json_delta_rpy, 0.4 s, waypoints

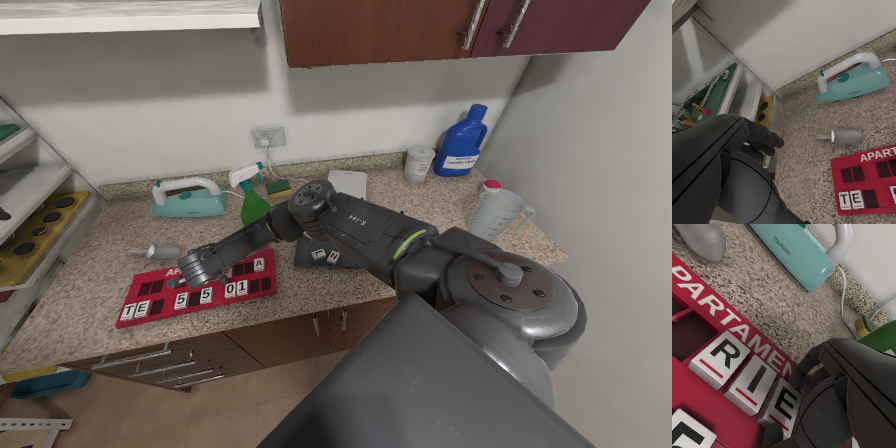R 585 -30 926, 0 0 -100, 89 -46 0, 23, tips 13 15 91, 14 63 91, 5 37 53, -8 35 47, -18 35 43. L 545 167 1296, 0 0 -100, -100 0 0, 81, tips 13 10 103, 18 -89 104, 3 -90 105, -11 -90 102, -24 -88 86. Base. Head -41 48. Camera 111 -50 1526, 50 -44 -74, -66 -75 0

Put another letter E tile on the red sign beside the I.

{"right": {"position": {"x": 0.2, "y": -0.6, "z": 0.9}, "rotation": {"roll": -0.1, "pitch": 0.1, "yaw": 0.0}, "grip": 0.27, "thumb": {"thumb_x": 0.1, "thumb_y": -1.1, "thumb_z": 0.0}, "index": {"index_x": 0.0, "index_y": 0.9, "index_z": 0.0}, "middle": {"middle_x": 0.0, "middle_y": 0.0, "middle_z": -0.1}, "ring": {"ring_x": 0.0, "ring_y": -0.8, "ring_z": 0.0}, "little": {"little_x": 0.2, "little_y": 0.0, "little_z": -0.1}}, "left": {"position": {"x": 2.4, "y": -0.2, "z": -1.0}, "rotation": {"roll": 0.1, "pitch": 0.1, "yaw": 0.0}}, "head": {"pan": 0.2, "tilt": 0.0}}
